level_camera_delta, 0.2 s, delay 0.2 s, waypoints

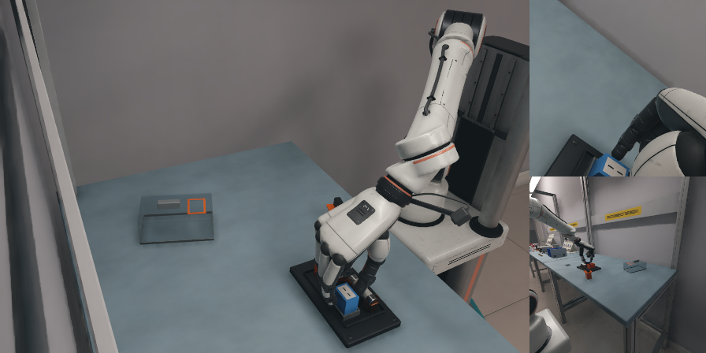R 170 644 616, -2 100 0, -90 -2 -44, 20, tips 22 38 176, 22 96 178, 9 61 99, -14 59 89, -30 56 80. Base. Camera 702, 2 54 84, 100 -3 0

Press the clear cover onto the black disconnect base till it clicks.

R500471500500500500502t499499501i499501500m500500502r499500502l500500502 B501499500
